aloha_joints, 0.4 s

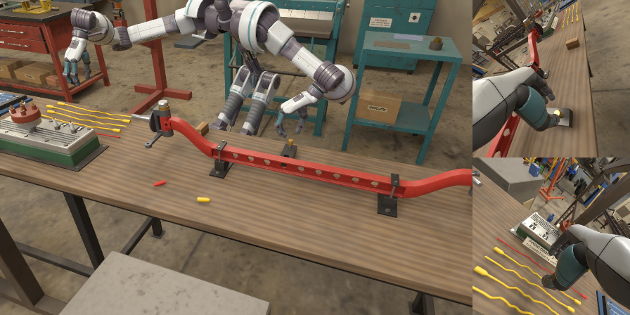R joints 99 48 -47 100 62 -83 17, 826 -255 1023, 3 -6 -100, 93 37 0, 55, tips 21 21 153, 30 96 155, 6 96 154. L joints 12 57 48 108 91 -93 -42, 481 622 911, 0 1 -100, -74 67 0, 38, tips 21 -29 153, 30 -87 155, 5 -88 154. Torso joints 358. Base. Camera 1494 1160 1578, -64 -51 -58, -62 78 -1
[0.217, 0.991, 0.836, 1.892, 1.595, -1.631, -0.735, 0.32, 0.021, -0.029, 0.153, 0.030, -0.087, 0.155, 0.005, -0.088, 0.154, 1.737, 0.841, -0.821, 1.747, 1.086, -1.448, 0.305, 0.46, 0.021, 0.021, 0.153, 0.030, 0.096, 0.155, 0.006, 0.096, 0.154, 0.358, 0.000, 0.000, 0.000]

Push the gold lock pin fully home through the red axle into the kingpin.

[0.198, 0.948, 0.811, 1.885, 1.560, -1.600, -0.780, 0.27, 0.021, -0.033, 0.153, 0.030, -0.082, 0.155, 0.005, -0.083, 0.154, 1.737, 0.841, -0.821, 1.747, 1.086, -1.448, 0.305, 0.46, 0.021, 0.020, 0.153, 0.030, 0.095, 0.155, 0.006, 0.096, 0.154, 0.358, 0.000, 0.000, 0.000]
